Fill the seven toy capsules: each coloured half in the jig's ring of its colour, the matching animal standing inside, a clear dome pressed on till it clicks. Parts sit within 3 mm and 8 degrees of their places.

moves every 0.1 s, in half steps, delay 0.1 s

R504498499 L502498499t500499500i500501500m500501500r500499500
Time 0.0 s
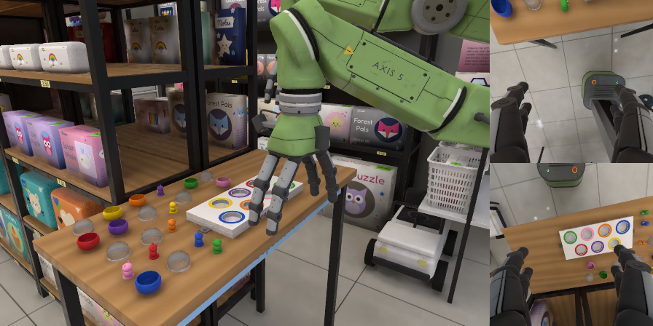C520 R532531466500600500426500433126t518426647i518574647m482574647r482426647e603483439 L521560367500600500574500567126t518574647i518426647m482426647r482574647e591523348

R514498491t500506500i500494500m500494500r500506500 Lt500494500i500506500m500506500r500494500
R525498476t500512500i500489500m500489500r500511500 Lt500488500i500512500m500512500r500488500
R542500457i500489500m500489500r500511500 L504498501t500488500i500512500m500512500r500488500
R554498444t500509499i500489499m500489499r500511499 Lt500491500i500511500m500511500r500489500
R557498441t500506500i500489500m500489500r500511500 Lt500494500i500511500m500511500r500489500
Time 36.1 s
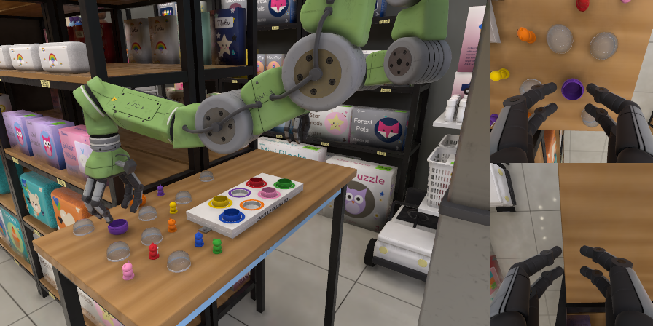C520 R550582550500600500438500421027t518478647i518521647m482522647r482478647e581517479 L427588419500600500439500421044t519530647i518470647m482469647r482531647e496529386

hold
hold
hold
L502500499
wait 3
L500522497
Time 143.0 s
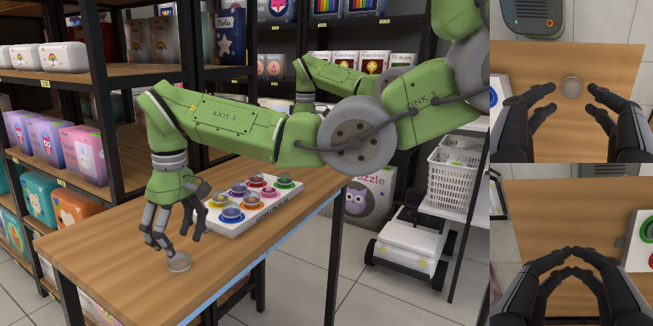C520 R549579513500600500439500421000t518495646i518508646m482507646r482494646e596524453 L468587387500600500439500421047t519532647i518468647m482469647r482531647e539529359

L500532500
L502560496t500497500i500504500m500503500r500497500
L502556496t500495500i500506500m500505500r500495500
L502532499t500495500r500495500
L500514500t500495500i500506500m500505500r500495500
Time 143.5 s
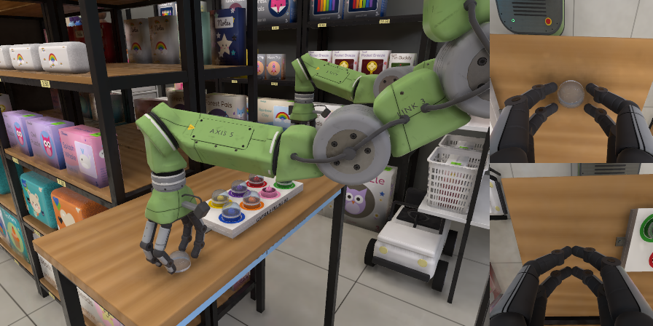C520 R548579514500600500439500421000t518495646i518508646m482507646r482494646e596524453 L467597387501600500439500421040t519528647i518472647m482472647r482528647e539533359

Lt500495500i500506500m500505500r500495500
Lt500495500i500506500m500505500r500495500
Lt500494500i500506500m500505500r500495500
Lt500500499i500501499m500505500r500495500
Lt500500499m500502500r500495500
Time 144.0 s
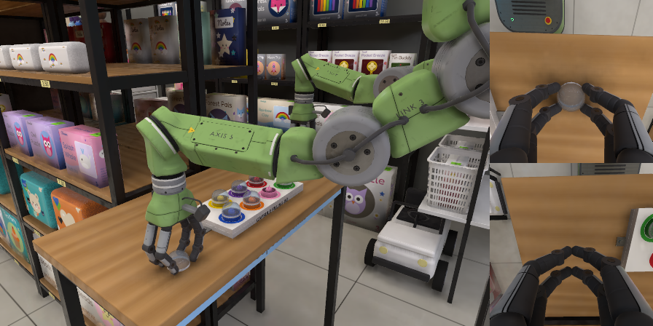C520 R548580514500600500439500421000t518495646i518508646m482507646r482494646e596524453 L467598387500600500439500421031t519523647i518475648m482478647r482522647e538533359

Lt500496499i500506498m500503499r500497499
L502496499t500492499i500510498m500507498r500494498
L503474500i500510498
L502446503t500495499i500507499m500505499r500496499
L509422521
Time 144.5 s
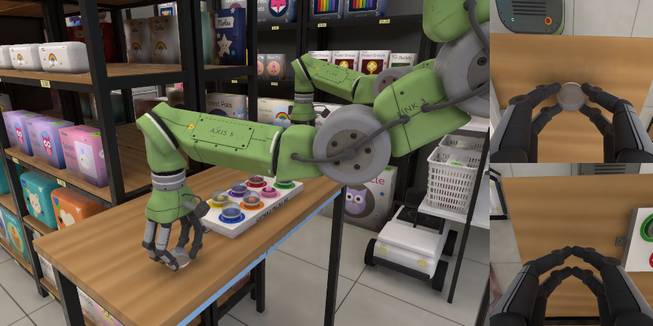C520 R548580514500600500439500421000t518495646i518508646m482507646r482494646e596524453 L467595387500600500439500421029t519522647i518476647m482479647r482520647e539532359

L516416543i500507498m500505498r500495498
L524438573t499495498i500508498m500506498
R502500499 L531470598t499494498i500509497r500494498
L537490608
L543498606t500494498
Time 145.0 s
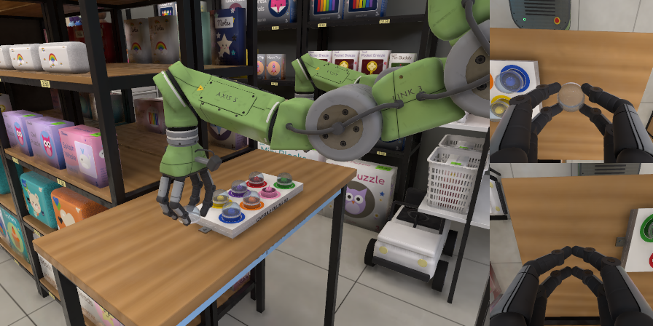C520 R548580514500600500439500421000t518495646i518508646m482507646r482494646e596524453 L472580405500600500439500421029t518522647i518477647m482479646r482520646e537526363

L550500603i500508498
L558498600
L565498596
L572498591
Rr500503499 L578498584
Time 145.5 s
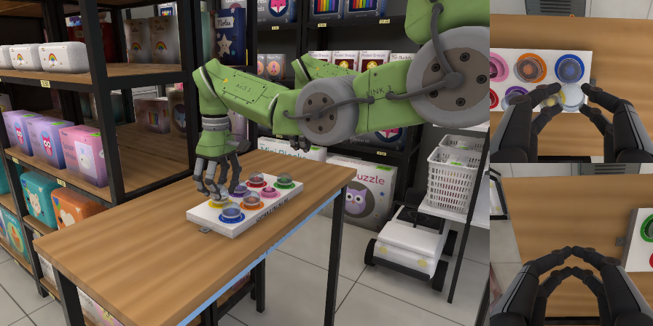C520 R548580514500600500439500421000t518495646i518508646m482507646r482494646e596524453 L487580431500600499439499421029t519522647i518477647m482479646r482520646e536523372

L583500577
L587500572
L589502568
L582512555
L566524542
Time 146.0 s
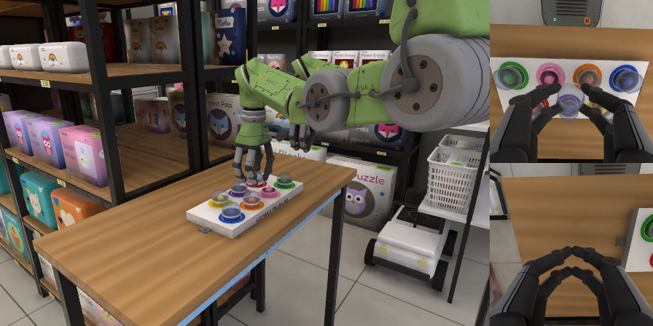C520 R548580514500600500439500421000t518495646i518508646m482507646r482494646e596524453 L509581451500600499439499421029t519522647i518477647m482479646r482520646e540521380

L541530526
L519528511
L506520501
L500510497
L500504497
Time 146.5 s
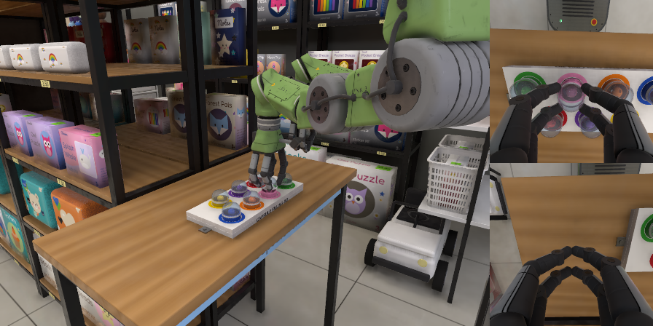C520 R548580514500600500439500421000t518495646i518508646m482507646r482494646e596524453 L517588457500600500439500421029t519522647i518477647m482479646r482520646e542523384

hold
hold
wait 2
L499502496
L499506493t500496499i500506499m500505499r500495499
L501508494t500499500i500502500m500502500r500498500
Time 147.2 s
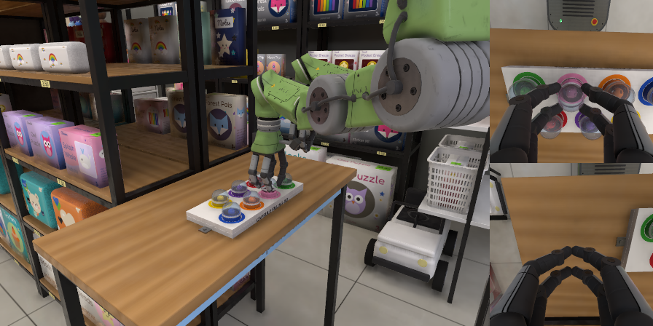C520 R548580514500600500439500421000t518495646i518508646m482507646r482494646e596524453 L516588457500600500439500421029t519522647i518477647m482479646r482520646e542523384

L500506497t500501500i500499500m500499500r500501500
Lt500501500m500499500r500501500
Lt500502500i500498500m500498500r500502500
Lt500502500i500498500m500497500r500503500
R498498494 L500494497t500506500i500494500m500494500r500507500
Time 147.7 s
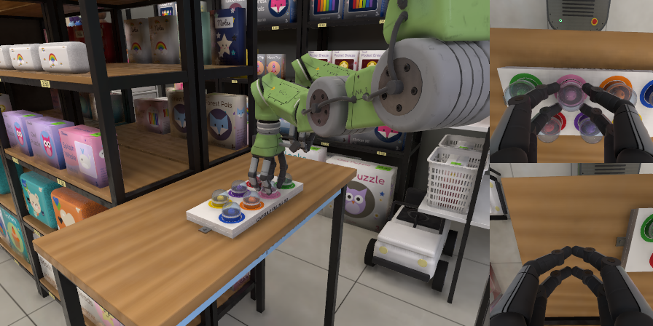C520 R548580514500600500439500421000t518495646i518508646m482507646r482494646e596524453 L516590456500600500439500421033t519524647i518475647m482477647r482522647e542524383

R481496482 L500472497t500508500i500493500m500492500r500509500
R457494465 L493448495t500495500i500505500m500504500r500496500
R432494446 L469448489t500494500i500506500m500505500r500495500
R417496433 L438460483
R412498427 L420478479500502500500t500493500i500507500m500506500r500494500
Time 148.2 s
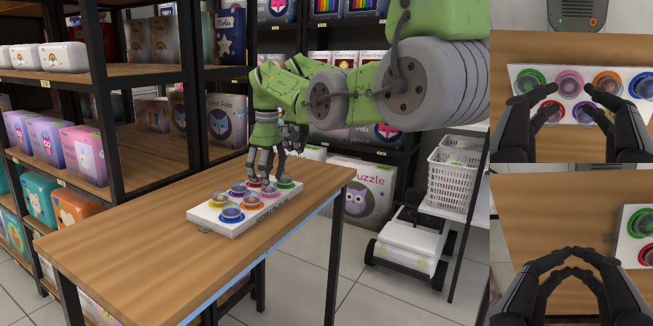C520 R540579508500600500439500421000t518495646i518508646m482507646r482494646e593525452 L514582455500600500439500421034t519524647i518474647m482475647r482524647e541521383

R409498426 L413492477i500507500m500505500r500495500
R409500426 L415500475t500494500i500507500m500505500r500495500
R412498429m500496499 L416498477t500493499i500507499m500506500r500494500
R422498436 L426498480t500494499i500507499m500505500r500495500
R434498445498500501500 L438498483t500494500i500506500m500506500r500494500
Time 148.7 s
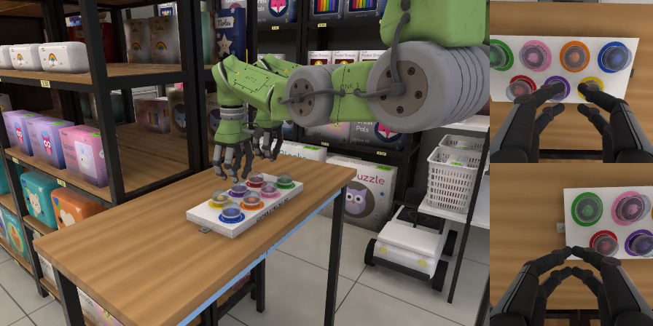C520 R516579489501600501439501421000t518495646i518508646m482507646r482494646e582525450 L491579450501600500438500422017t519516647i518483647m482483647r482517647e533519385

R451498460 L456498486t500495500i500505500m500506500r500494500
R469498473r500504498e478488497 L470498491t500495500i500505500m500506500r500494500e484508505
R486498485 L485498494t500495500i500506500m500506500r500494500
R494498492 L495498497t500495500i500506500m500506500r500494500
R499498496 L499498498t500499500i500503499m500503499r500497499
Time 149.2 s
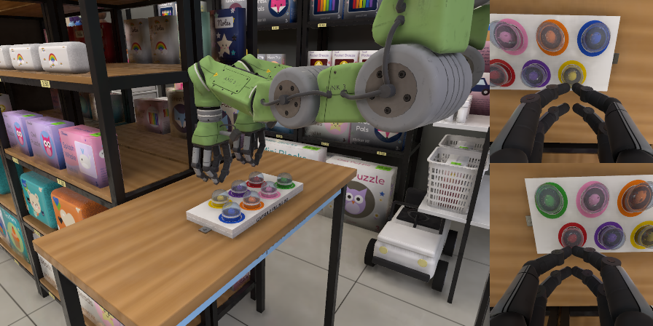C520 R504579479501600500439500421000t518495646i518508646m482507646r482494646e575523448 L480579447500600500438500422000t519507647i518491647m482491647r482509647e527520386

Lt500494497i500508496m500508496r500492496
Lt500495498i500507497m500507497r500493497
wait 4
R504500499r500503499 L504498499m500505498r500495498
L506498498t500496498
Lt500497498
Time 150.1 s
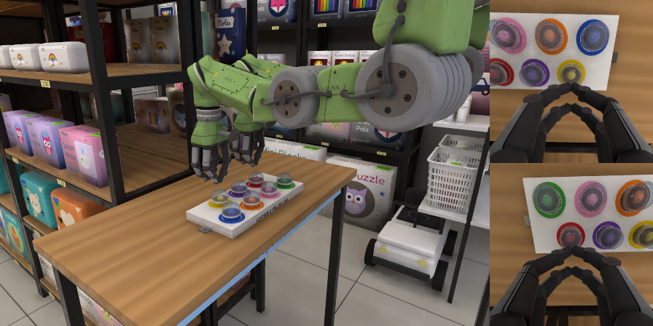C520 R504579479500600500439500421000t518495646i518508646m482507646r482494646e575523448 L480579447500600500438500422000t519505647i518493647m482494647r482506647e527520386

Li500506498
hold
R503498498 L503500498i500505498
R515498490 L514500489
R530498479 L527500479
R536504472 L536502472m500504498r500496498
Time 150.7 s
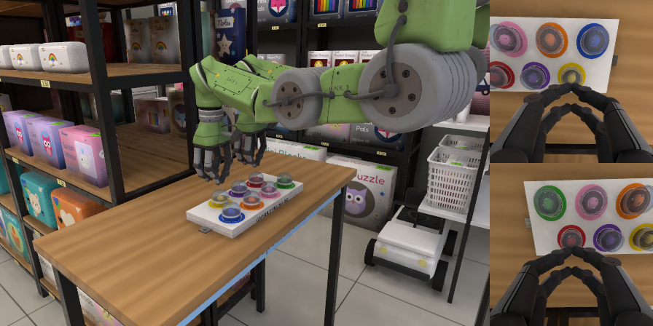C520 R506579478500600500439500421000t518495646i518508646m482506646r482493646e576523448 L482579446500600500438500422000t519506647i518493647m482494647r482506647e528520385

R538510470 L538508470
R527514479 L527516479
R514516489 L514518489i500504498
R503516495 L503514498t500497498r500496498
R500510500 L500510500
